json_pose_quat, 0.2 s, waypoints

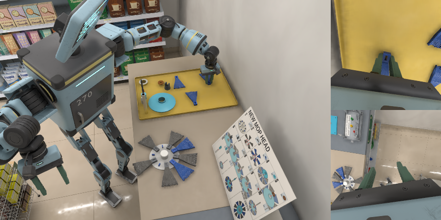R 437 -423 356, 32 -14 -94, -39 -92 0, 60. L 407 628 20, 0 -1 -100, -69 -73 1, 19. Base. Camera 966 -489 1073, -44 53 -73, 80 60 -5
{"right": {"position": [0.437, -0.423, 0.356], "rotation": [0.037, 0.965, -0.195, 0.171], "gripper": 0.060}, "left": {"position": [0.407, 0.628, 0.020], "rotation": [0.003, 0.929, -0.370, 0.000], "gripper": 0.019}, "base": [0.000, 0.000, 0.000]}

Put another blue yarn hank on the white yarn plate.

{"left": {"position": [0.407, 0.625, 0.033], "gripper": 0.011}}
